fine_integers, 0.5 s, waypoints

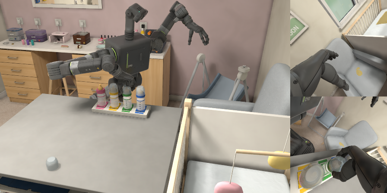R 323 -230 152, 1 0 -100, 17 99 1, 46, tips 15 16 124, 24 77 125, 5 76 125, -10 43 56, -22 41 51. L 399 289 346, 17 3 -98, -96 -20 -18, 96, tips 15 12 123, 21 -106 124, 4 -106 125, -13 -107 122, -28 -104 102. Base. Camera 1468 -1011 848, -69 55 -47, 63 77 -2
32273,-22994,15215,2621,31190,89,4555,1530,1600,12399,2433,7700,12520,550,7610,12452,-995,4259,5562,-2176,4148,5075,39856,28907,34606,-23309,18900,-1692,9600,1504,1198,12309,2111,-10565,12424,401,-10619,12530,-1255,-10691,12154,-2815,-10436,10223,0,0,0

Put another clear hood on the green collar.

32331,-22951,15831,2568,31280,-1,5250,1564,1182,12402,2446,8090,12526,542,7981,12467,-1045,4211,5570,-2134,4149,5069,40032,28749,34628,-23298,18894,-1663,9600,1503,1197,12309,2111,-10564,12424,401,-10618,12530,-1256,-10691,12154,-2816,-10436,10223,10,3,-2
